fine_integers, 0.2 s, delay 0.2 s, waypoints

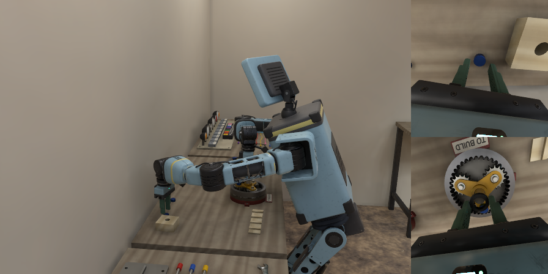R 287 -46 130, 0 0 -100, -14 99 0, 37. L 606 271 37, 0 0 -100, 11 99 0, 38. Base. Camera -66 1849 831, 28 -92 -26, -96 -29 -1
28654,-4577,12991,-2150,31341,-54,3678,60580,27072,3684,-1704,-31349,71,3770,0,0,0

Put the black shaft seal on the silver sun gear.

28619,-4520,12420,-2150,31343,-52,49,60501,27186,3032,-1705,-31346,71,3769,-17,-4,1
